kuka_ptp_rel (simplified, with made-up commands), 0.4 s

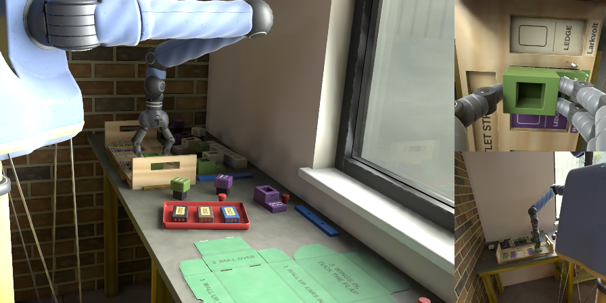R joints 96 30 -117 124 -67 -9 37, 569 -98 942, -1 0 -100, -81 59 1, 66, tips 0 -45 176, 15 44 178, -15 44 178. Torso joints 834. Base. Camera -875 -1302 1518, 82 50 -28, 53 -84 6

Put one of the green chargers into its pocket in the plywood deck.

PTP_REL {A1 -1.12, A2 -0.17, A3 -0.37, A4 -0.77, A5 0.44, A6 -1.00, A7 -0.64}
GRIP(50.9)
